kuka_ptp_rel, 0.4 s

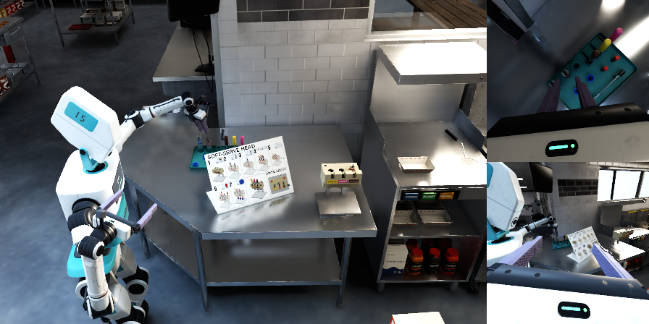R joints 20 53 58 122 -45 92 6, 274 -287 443, 43 90 -7, 87 -43 -23, 128. L joints 93 73 -77 67 71 -87 37, 511 657 171, 26 27 -93, 71 -70 0, 38. Torso joints 381. Base. Camera 570 -1494 1397, 6 82 -56, 99 -10 -4

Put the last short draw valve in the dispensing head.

R: PTP_REL {A1 -0.16, A2 -0.35, A3 0.20, A4 0.21, A5 -0.06, A6 0.18, A7 -0.04}
L: PTP_REL {A1 -3.46, A2 0.34, A3 -2.00, A4 -4.00, A5 3.10, A6 6.82, A7 -6.43}
SET_torso({t1 1.8})
